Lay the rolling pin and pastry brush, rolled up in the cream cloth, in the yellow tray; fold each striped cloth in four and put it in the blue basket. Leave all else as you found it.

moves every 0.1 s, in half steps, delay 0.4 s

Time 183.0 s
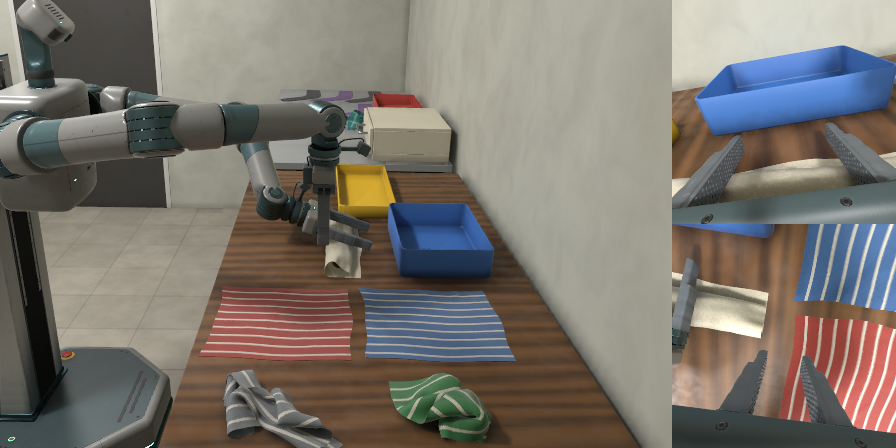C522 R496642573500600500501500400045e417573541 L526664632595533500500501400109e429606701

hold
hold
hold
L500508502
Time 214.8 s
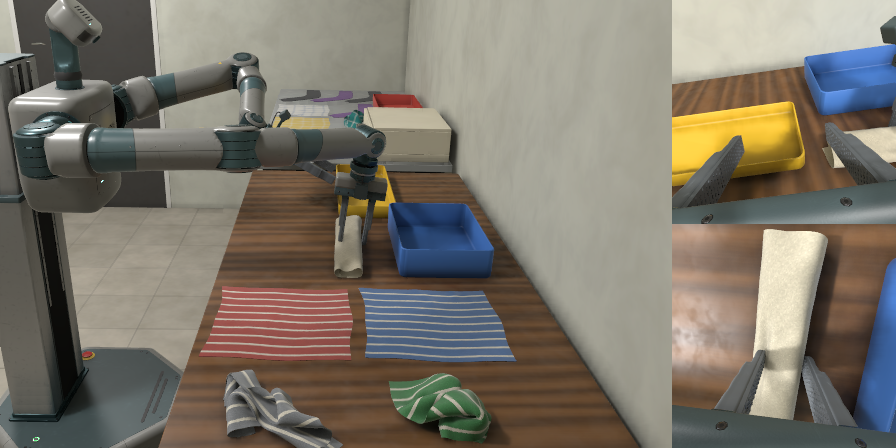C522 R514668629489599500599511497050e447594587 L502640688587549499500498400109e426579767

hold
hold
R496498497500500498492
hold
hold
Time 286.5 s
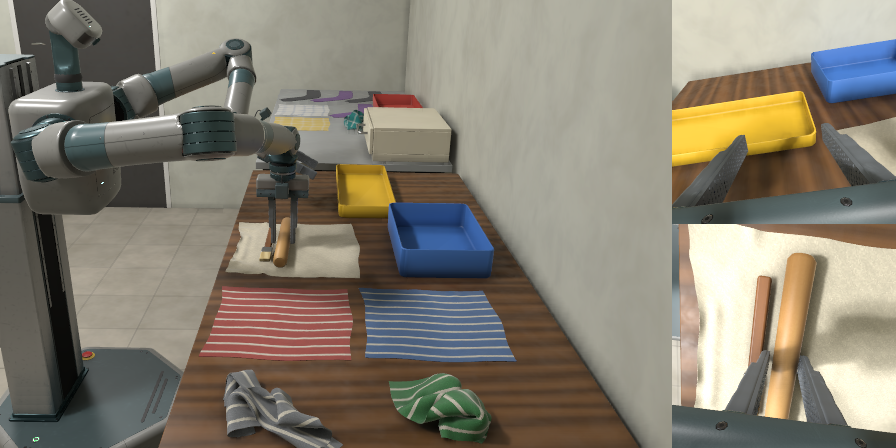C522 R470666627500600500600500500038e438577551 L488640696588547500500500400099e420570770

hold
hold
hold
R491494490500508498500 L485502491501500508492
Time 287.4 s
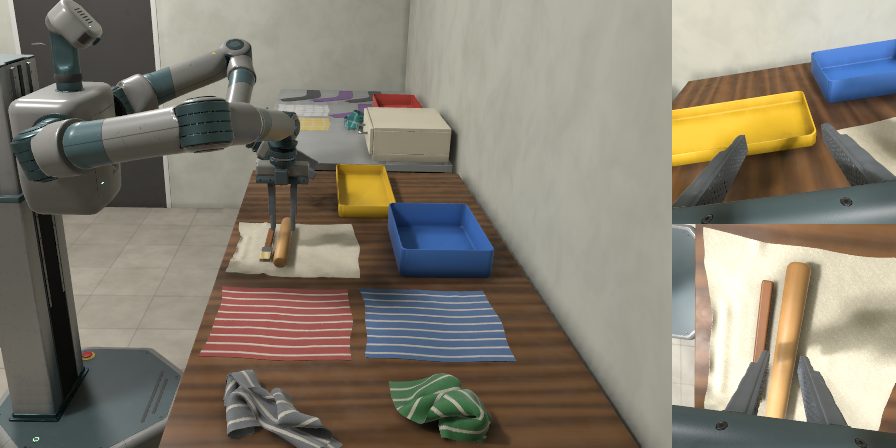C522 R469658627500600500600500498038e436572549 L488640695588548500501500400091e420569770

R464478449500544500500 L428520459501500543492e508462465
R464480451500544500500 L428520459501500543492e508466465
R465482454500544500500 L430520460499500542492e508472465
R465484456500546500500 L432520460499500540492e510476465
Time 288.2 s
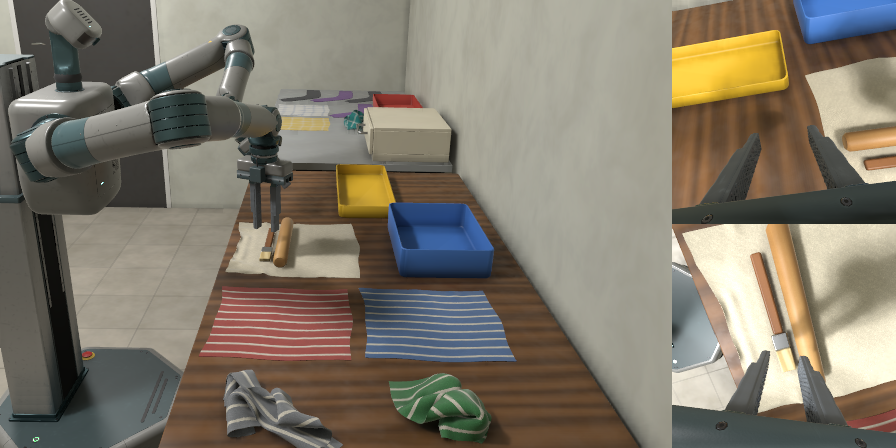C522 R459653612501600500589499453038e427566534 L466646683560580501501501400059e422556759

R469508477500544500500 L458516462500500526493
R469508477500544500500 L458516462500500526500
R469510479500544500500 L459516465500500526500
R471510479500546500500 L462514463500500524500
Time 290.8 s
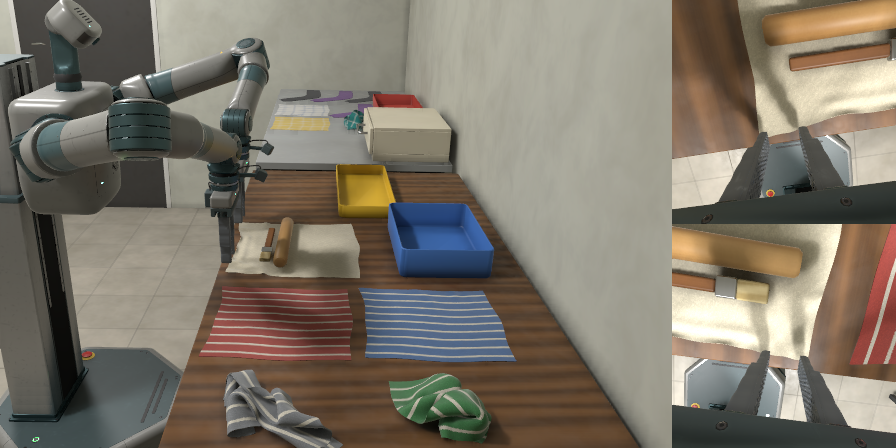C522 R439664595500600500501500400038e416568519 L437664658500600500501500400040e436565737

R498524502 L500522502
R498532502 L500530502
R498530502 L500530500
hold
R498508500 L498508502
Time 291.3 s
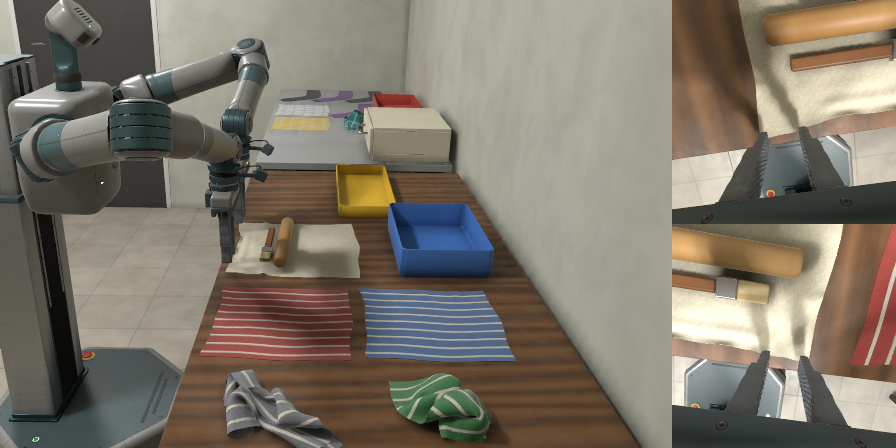C522 R439666595501600500501500400038e417569519 L437666659500600500500500400040e436566737

hold
hold
hold
hold
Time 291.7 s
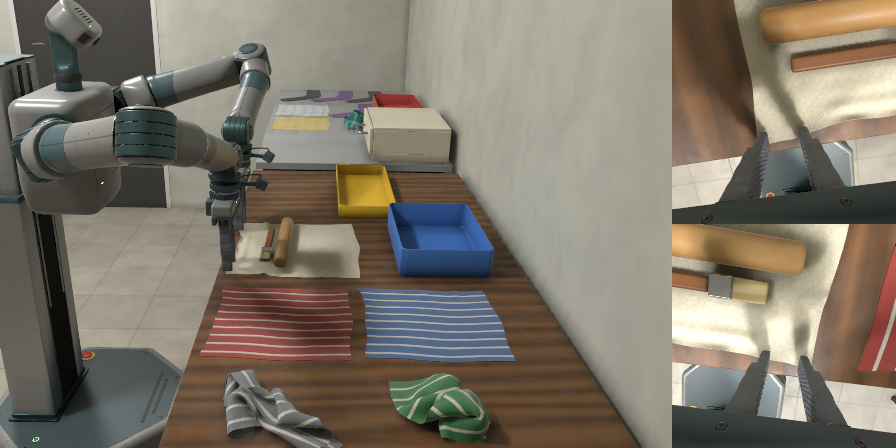C522 R439670595500600500500500400038e418571519 L437670658500600500500500400040e437569736

R498500502 L498500502
R498502502 L498502502
R498504502 L498504502
R498504502 L498506500
R498506502 L500506500
R498504502 L500508500
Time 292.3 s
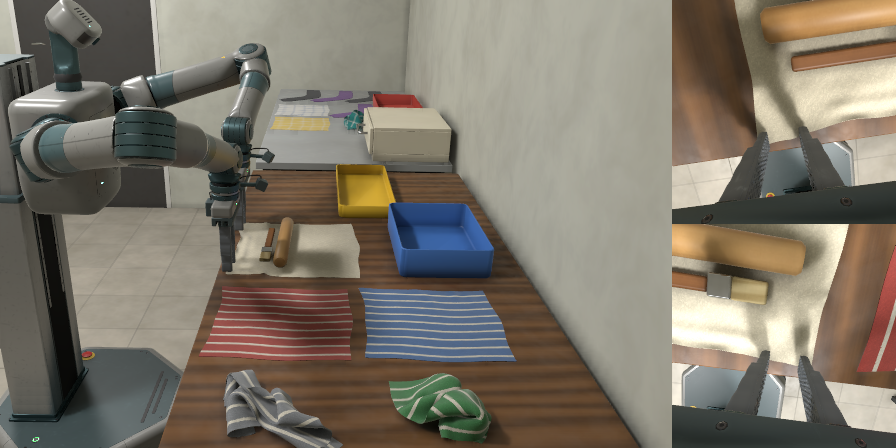C522 R439670595500600500500500400038e418572519 L437670659500600500501500400040e437569736

L500506502
hold
L498504502
hold
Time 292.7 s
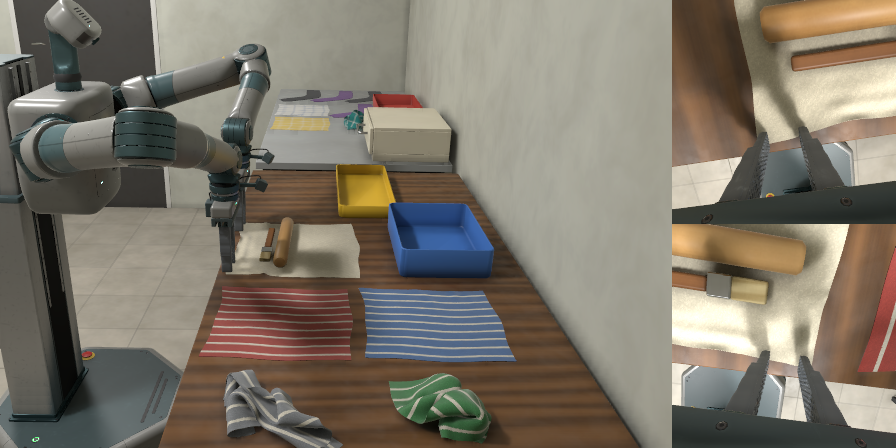C522 R439671595501600500500500400038e418572519 L437671659500600500501500400040e438570736

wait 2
R498502502500500502497 L498504500500500500497
R499502504 L498504498
R499502506500500500497 L499504496500500500497
R499504508500500500500 L499502496
R499504508500500500497 L499504496500502500497
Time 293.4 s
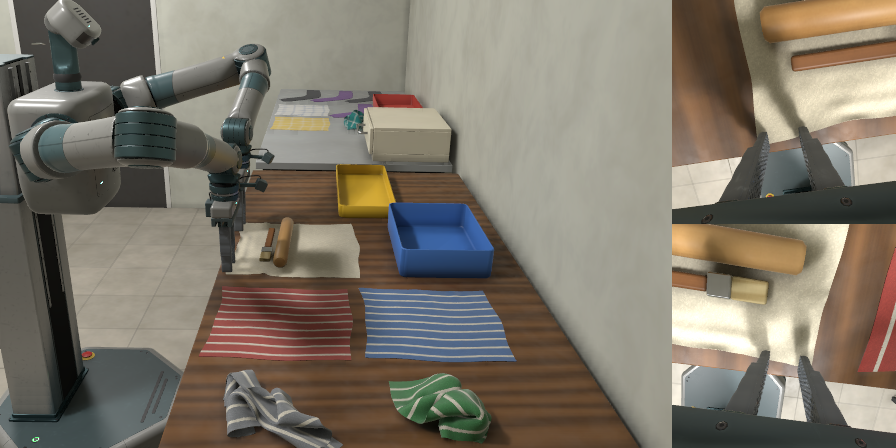C522 R439671595501600500500500400035e418572519 L437671659500600500501500400037e438570736

R499504508 L499504494
R497502508500500500497 L499504494500500500497
R497504508 L497504493
R497504508500500500497 L497504493500500502497
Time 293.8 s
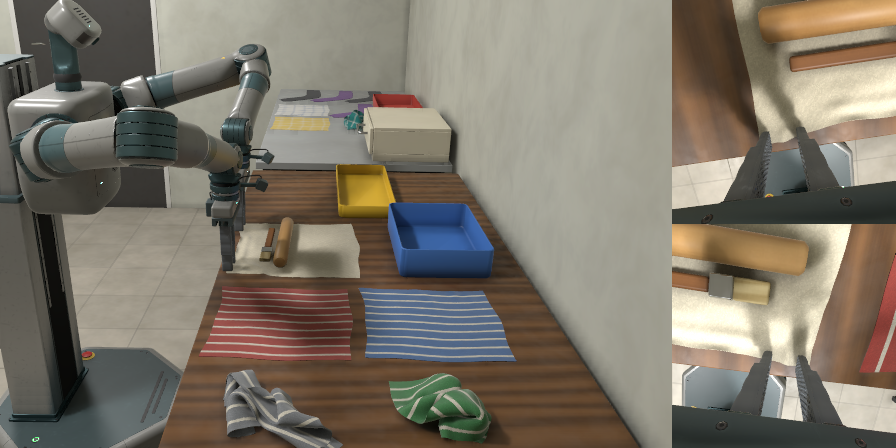C522 R439671596500600500500500400029e419572520 L437671658500600500501500400031e438570736

R499504508 L497504493
R499504508500500500497 L497504493500502502497
R499502508 L497504495500500500500
R497504506500500500497 L499504496500500500497
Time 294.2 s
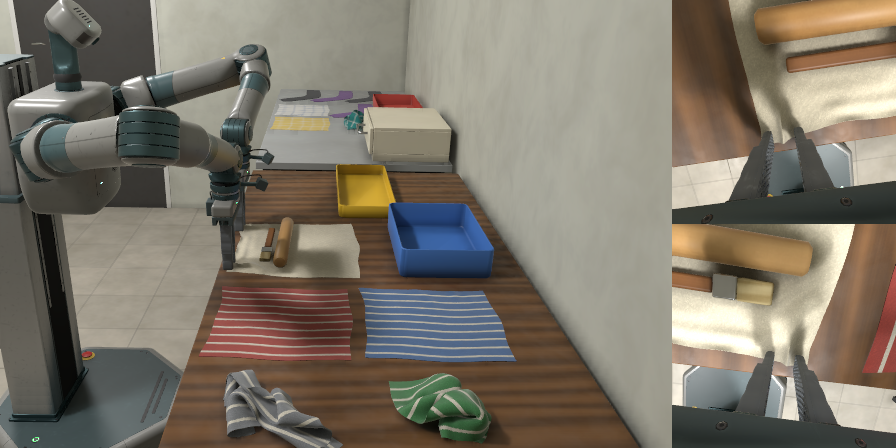C522 R439671597501600500500500400023e419572521 L437671657500600500501500400025e438570735

L498504498
R497504504500500502497 L498504500500500500497
hold
R498504502500500502497 L498504502500500500497
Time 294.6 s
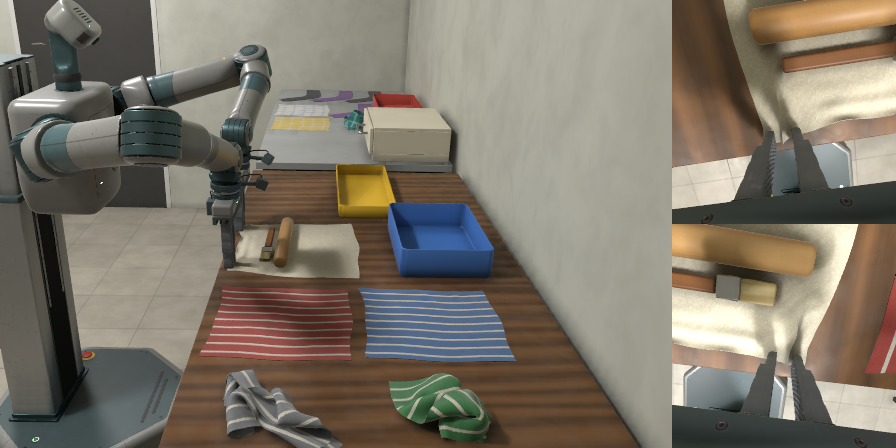C522 R439671598501600500500500400017e420572522 L437671656500600500500500400019e438570734

hold
R498504500500500500497 L498504502500500500497
hold
R498504500500500500497 L498504502500500500497
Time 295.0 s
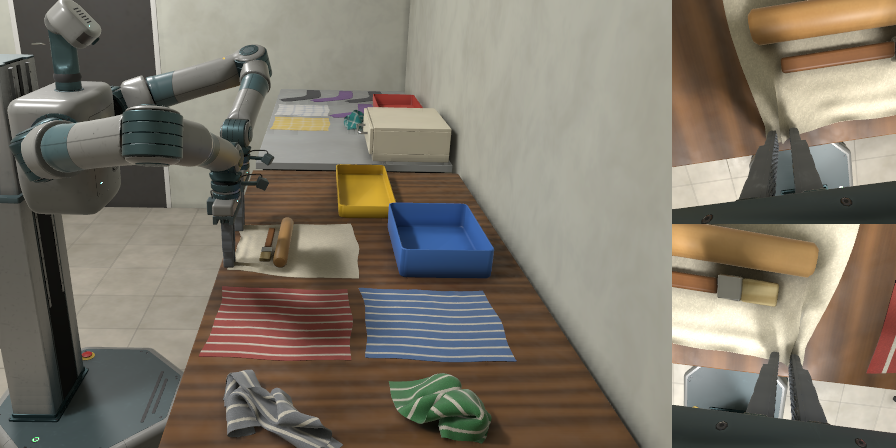C522 R439671598500600500500500400012e420572522 L437671656500600500500500400013e438570733

hold
L498504502500500502497
hold
hold
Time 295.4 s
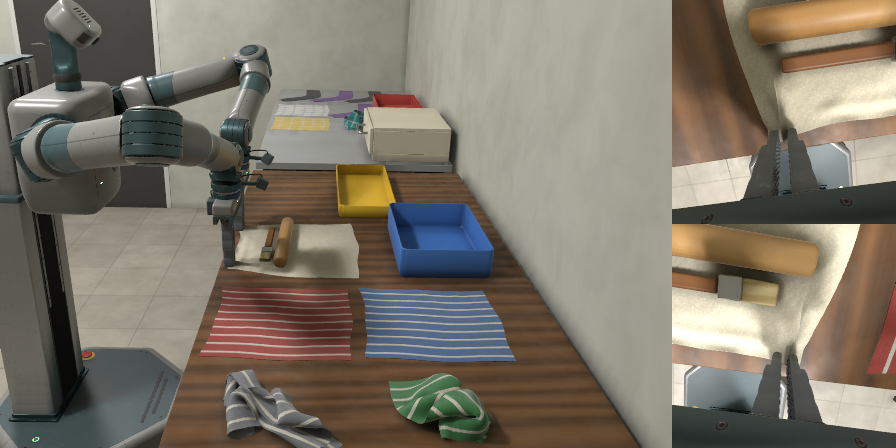C522 R439671598500600500500500400002e420572522 L437671656500600500501500400007e438570733

R498504500500500500497 L498504502500500500497
hold
hold
hold
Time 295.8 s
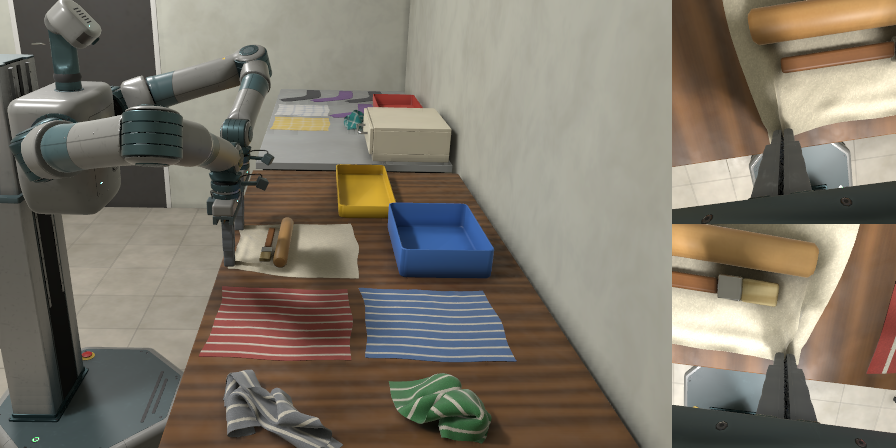C522 R439671598500600500501500400002e420572522 L437671656500600500501500400002e438570734

hold
R500496502 L502496500
R502488500 L504488501
R506474501498500502500 L510476500
R510464502 L512464500500502500500
R512458502 L516458501
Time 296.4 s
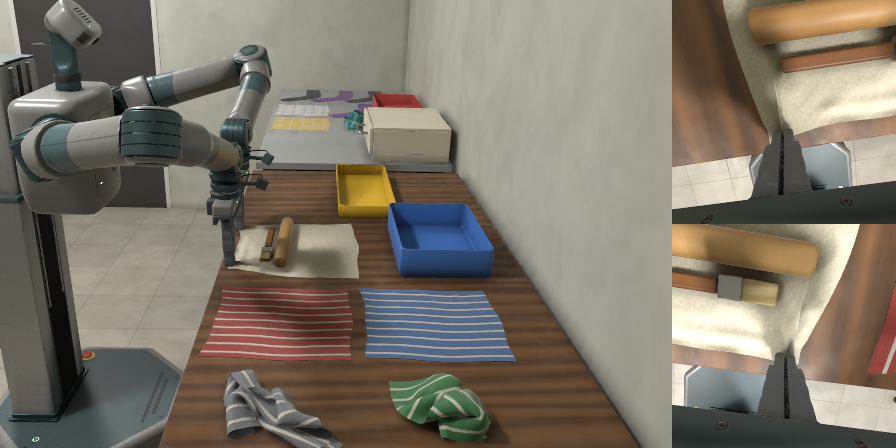C522 R439671598501600500501500400002e420572522 L437671656500600500501500400002e438570734

R516460503500500502500 L518458501500502502500
R522462502499500504500 L522462502
R526464502 L526466500501500504500
R530466503499500504500 L530468501501500504500
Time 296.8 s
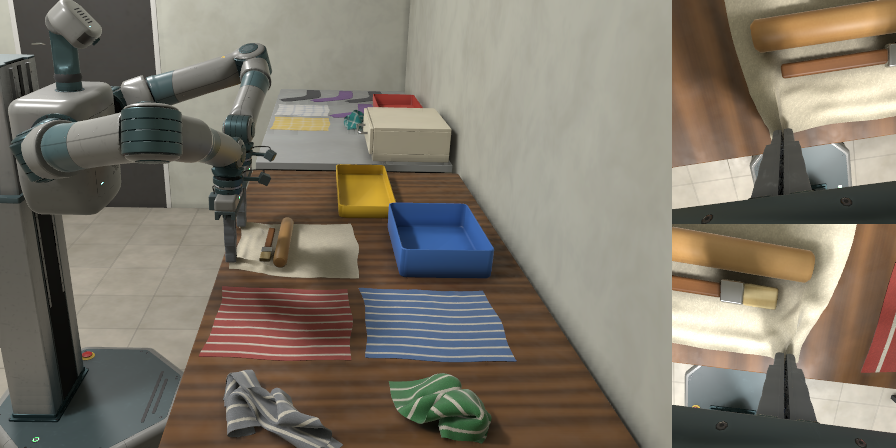C522 R441666598500600499501499400002e419569522 L439666655500600500500500400002e437568734

R530470501499500504500 L532470501501500506500
R532472501501500506500 L532472501499500506500
R534476502501502506500 L534476502499500506500
R536478502499502508500 L536480502499500506500
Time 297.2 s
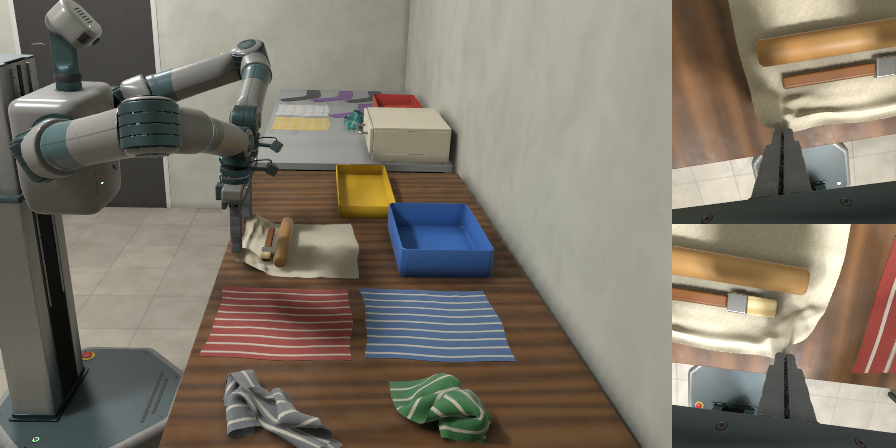C522 R445660598498600499501499400002e419567523 L444660655497600501500501400002e437566735

R538484502499500508500e516496523 L538484502499500506500
R538486502499500508500 L538488502501500508500
R540490503501500508500 L538490502501500508500
R540490503501500508500 L540490501501500508500
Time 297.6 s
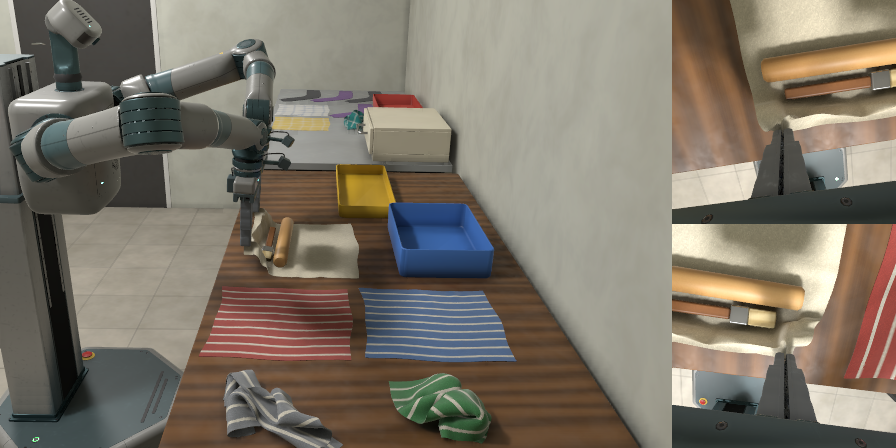C522 R451656598494600500500500400002e420566524 L450656655494600500500500400002e437566735

R540494501501500508500 L540492501499500508500
R540496501499500508500 L540496503499500508500
R540500503499500508500 L540502503499500508500
R538506502499500508500 L538506502500500510500
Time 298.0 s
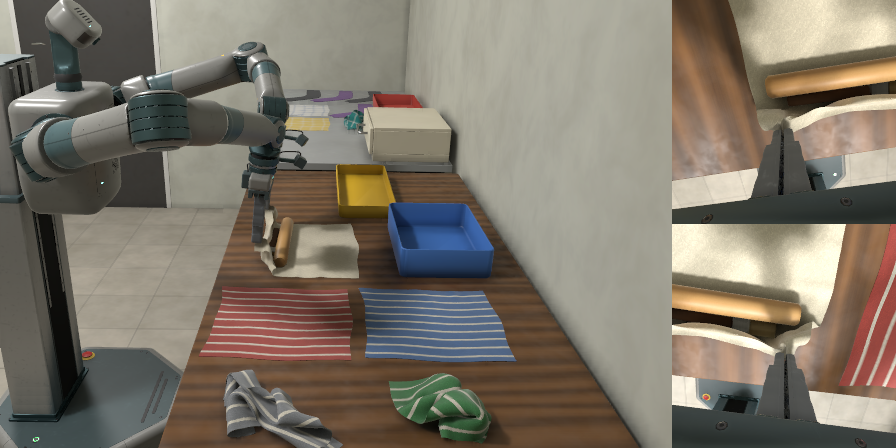C522 R458654598488599500500500400002e423566528 L456654655489599501500501400002e438568734

R538508502499500508500 L538508500501500508500
R532508501499500508500 L532508501501500508500
R526506500499500506500 L526508500499500506500
hold
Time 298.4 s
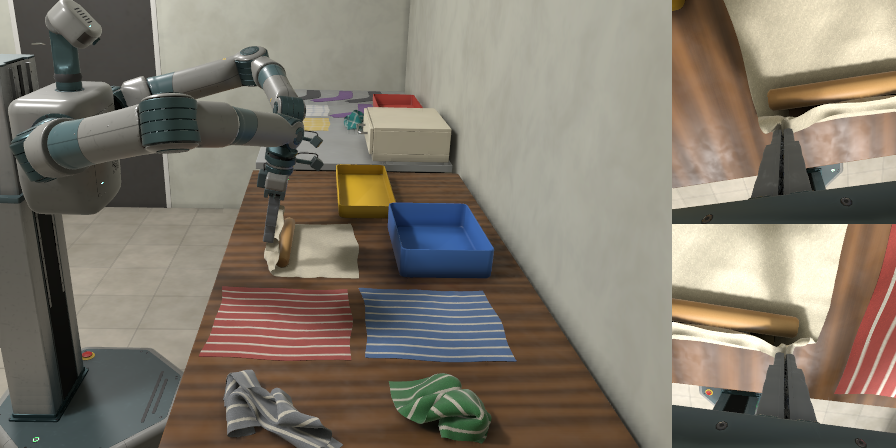C522 R465654598483599499500499400002e426568532 L463654655483599500500500400002e439571731

R506500501
L500498502
hold
hold
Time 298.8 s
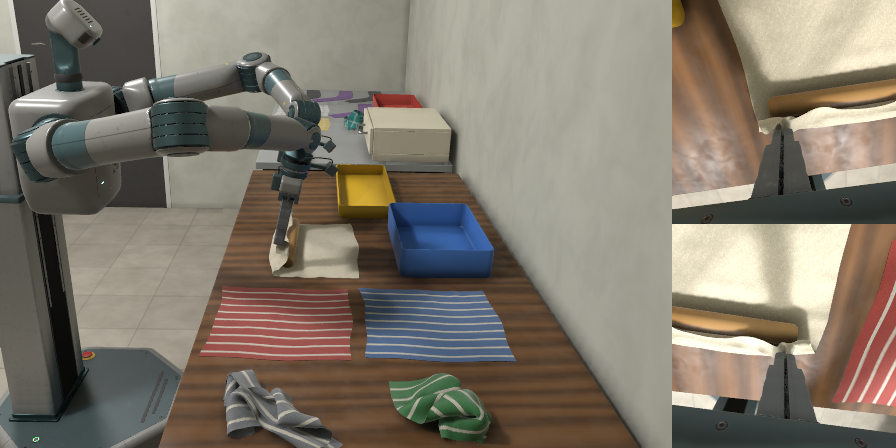C522 R470656598479598499500499400002e429571536 L468656655479598500500500400002e441575728

hold
hold
hold
hold
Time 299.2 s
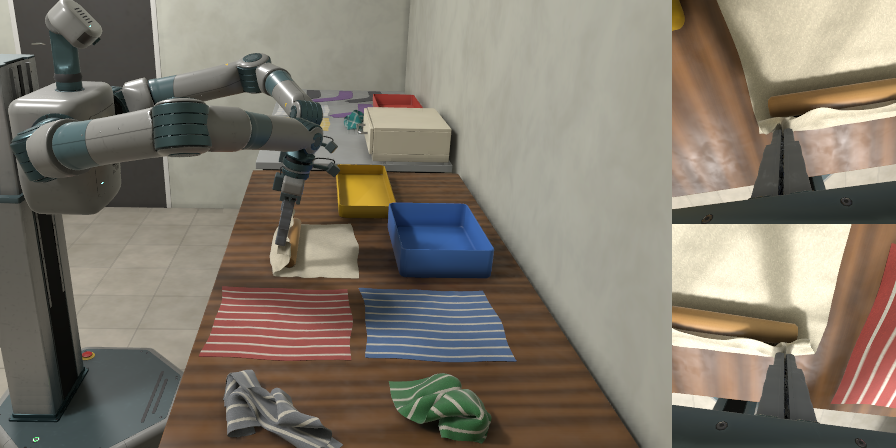C522 R470656598479598499500499400002e430571536 L469656655479598500500500400002e441575728

R502498502502500502500 L504500501500500502500
R508500501501500504500 L510500502501500504500
R518502501501500506500 L518502503501498506500
R524502500501500508500 L524502504501498506500
R526502500501500508500 L528502505499498508500
R526502500501500508500 L530504503499500508500
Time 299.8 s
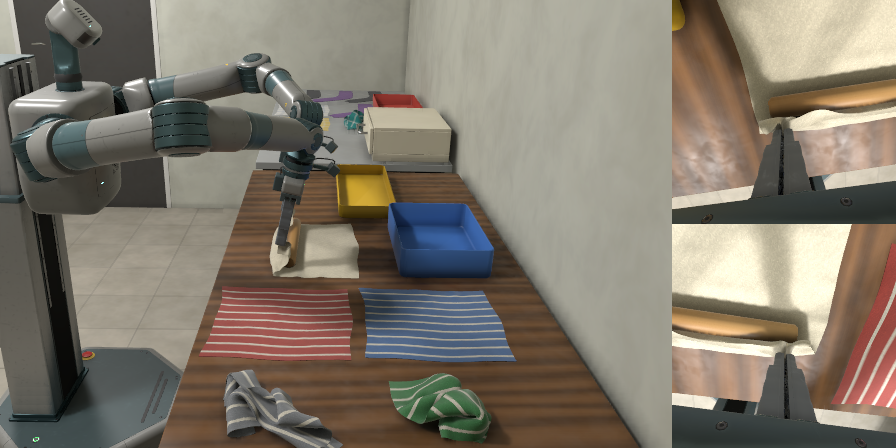C522 R470656598479598499500499400002e430571536 L469656656479598500500500400002e441575728

R526506500501500508500 L530506503501500508500
R526508500501500508500 L528510501501500508500
R526512500500500510500 L528512503501500508500
R526512502498500510500 L524512502501500508500
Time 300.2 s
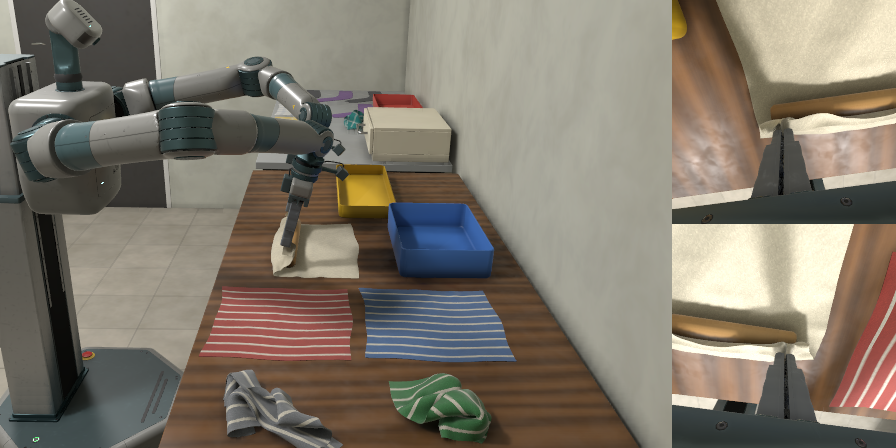C522 R474657598474597500500500400002e433574540 L473657656474597500501500400002e442578724

R522512502499500508500 L520512503499500508500
R516508503 L516508503499500506500
R508506501500500502500 L510504502
hold
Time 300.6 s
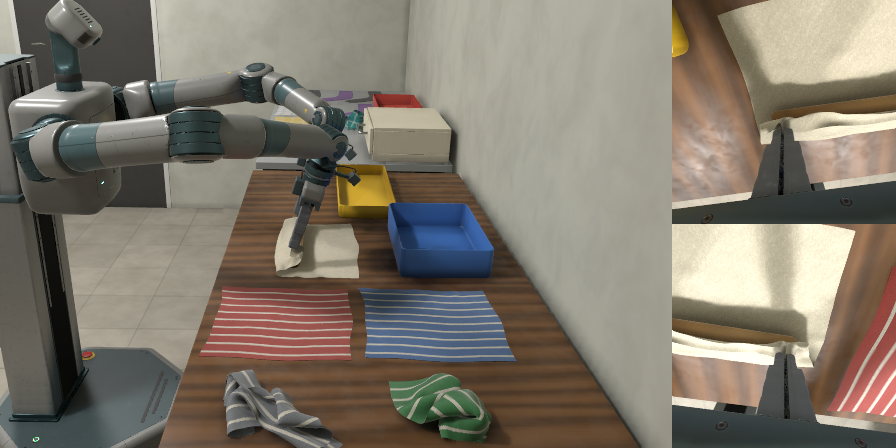C522 R479658598469595501500501400002e436577545 L478658656469595500500501400002e444582719

hold
hold
hold
R502498500500500502500 L500500502
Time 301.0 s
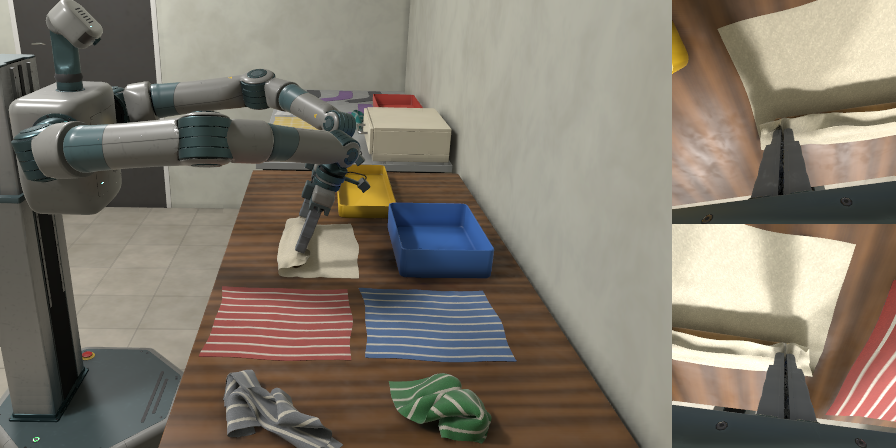C522 R482660598466594500500500400002e438579548 L481660656466594500500500400002e445585716

R504498499 L504500503500500502500
R510498500 L508500501
R512498500500500502500 L512500502499500504500
R514500500 L514500500
R514500500500500502500 L514502502500500502500
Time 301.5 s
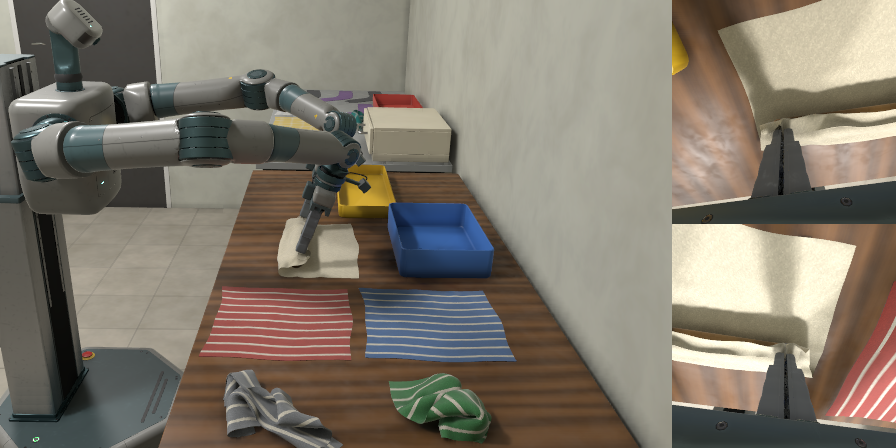C522 R482660598465594500500500400002e438580549 L482660656466594500500500400002e445585716

R514502500498500502500 L514502502502500502500
R514504500498500502500 L514504502
R512504500 L512504502500500502500
R510504500500500502500 L508504501
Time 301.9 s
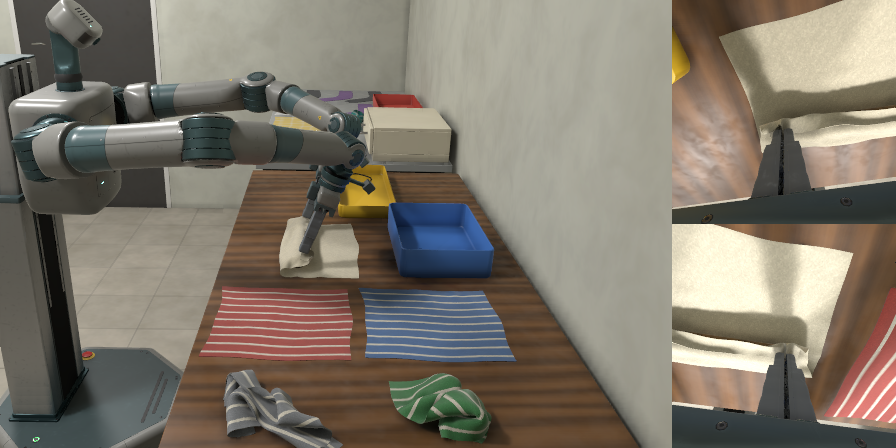C522 R485660598464593500500501400002e439581551 L484661656464593500500500400002e445587713

L504502503
L500500502500500500500
hold
hold
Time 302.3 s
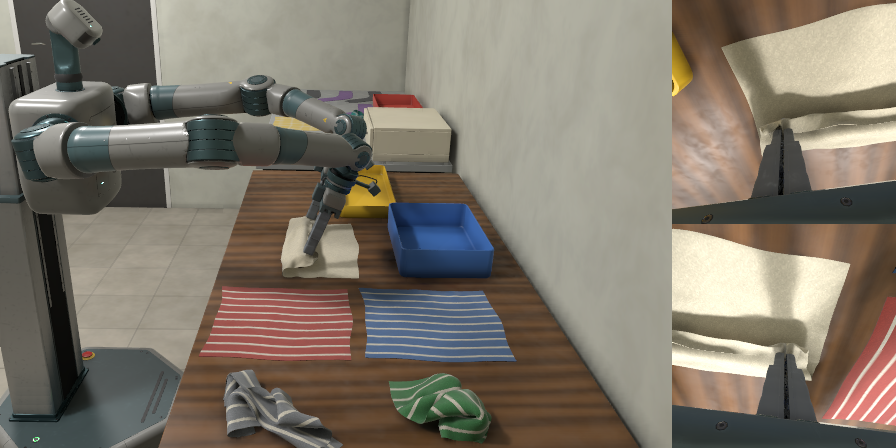C522 R487661598463593500500500400002e441582554 L486661656463593500500500400002e445588709

hold
hold
hold
hold
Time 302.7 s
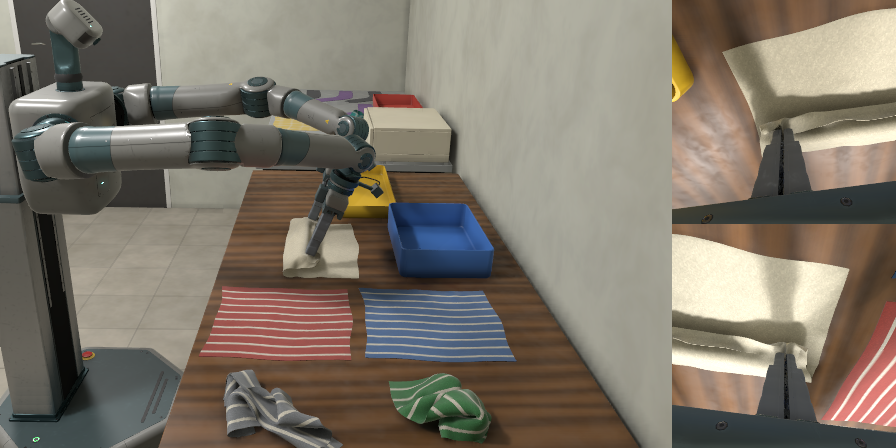C522 R488662598462593500500500400002e441583555 L487662656462593500500500400002e445589709

hold
L496498501500500500526
hold
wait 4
L500494502
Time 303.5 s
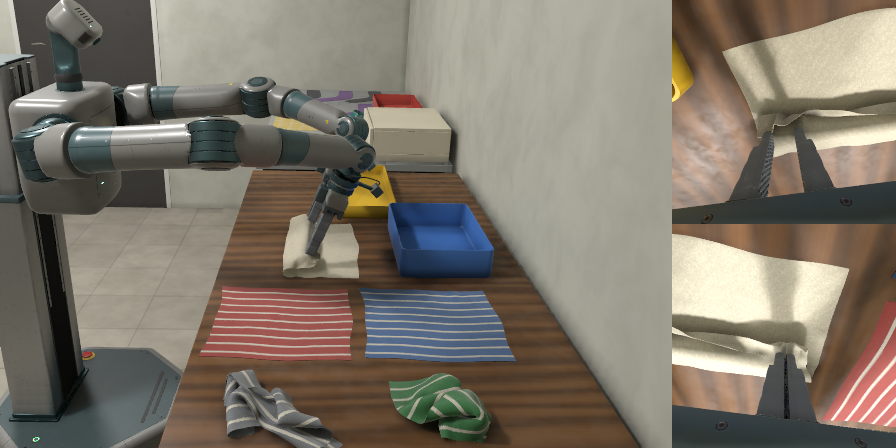C522 R488662598462593500500500400002e441583555 L487662656462593500500500400028e445589709

L502488500
L504478501
L504470501
L504468503
L502478502
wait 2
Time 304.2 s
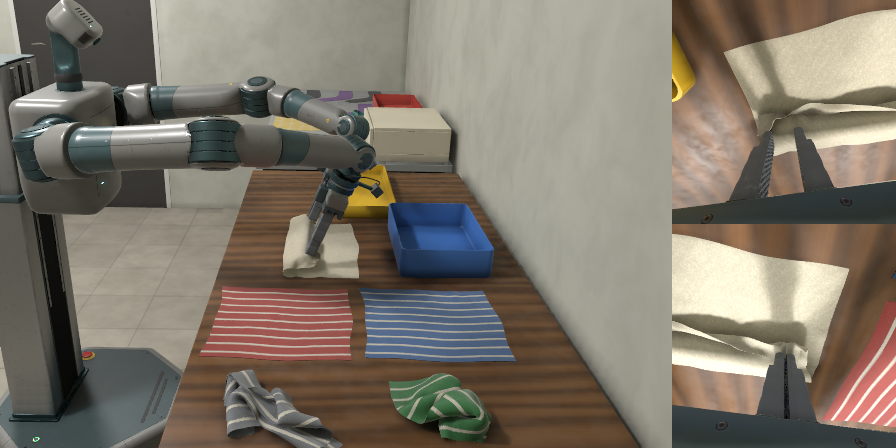C522 R488662598462593500500500400002e441583555 L488660656462593500500500400028e445588708

hold
L496494499499500492540
L495488495499500482540
L495480491501500470540
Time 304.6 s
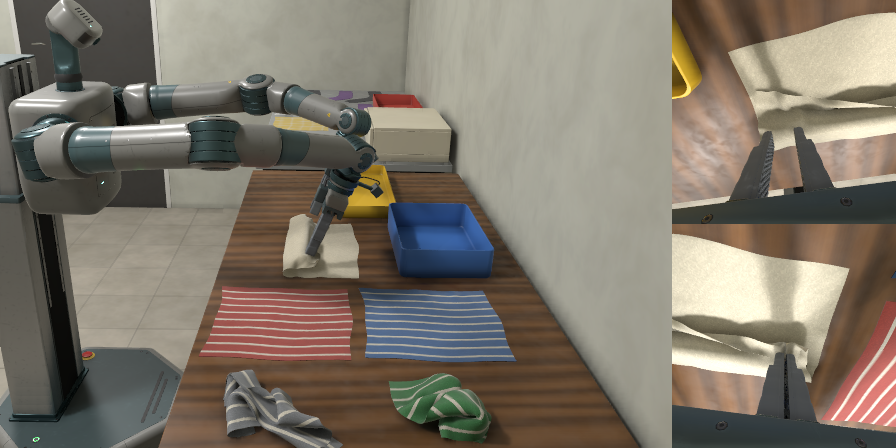C522 R488662598462593500500500400002e441583555 L488657656462593500500500400028e445587707

L494474489500500462540e485438554
L494470487501500456540
L494468487500500453510
L492468485500500453500
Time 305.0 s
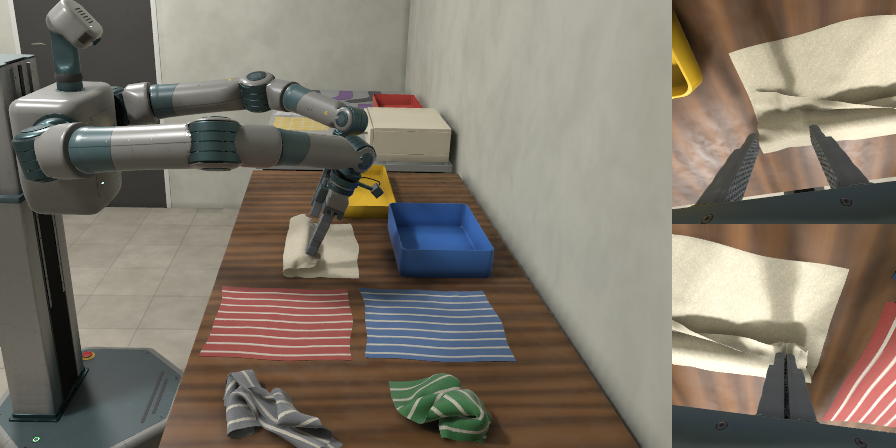C522 R488662598462593500500500400002e441583555 L488656655470595500500500400069e444583712

L493472483500500453500
L493476481500500453500
L493478479500500453500
L494484475500500453500
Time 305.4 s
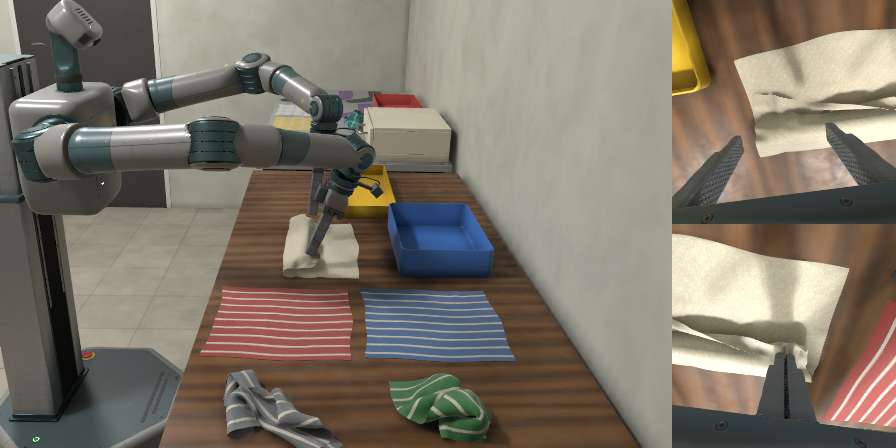C522 R488662598462593500500500400002e441583555 L488651653495600501500501400110e441571721

L493488470500500453500
L492494466500502453500
L492498466499502455500
L492498466499502455500
